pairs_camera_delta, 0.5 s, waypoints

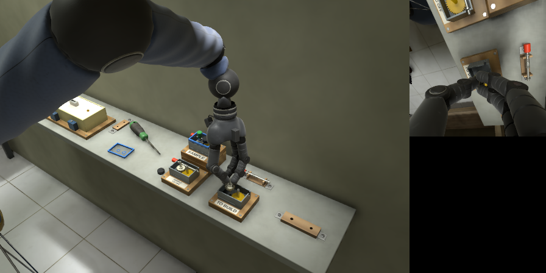R 65 110 953, 7 92 40, 84 -27 47, 0, tips 0 -10 176, 15 6 177, -15 9 179. Base. Camera 758, -4 -80 -60

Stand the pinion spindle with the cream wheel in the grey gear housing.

position x=+1 y=+11 z=+7 rotation rx=-0.1 ry=+0.8 rz=+0.7 thumb thumb_x=+0 thumb_y=+3 thumb_z=-2 index index_x=+0 index_y=+0 index_z=+0 middle middle_x=+0 middle_y=-8 middle_z=-3 | base forward=+0 left=+0 turn_left=+0.0
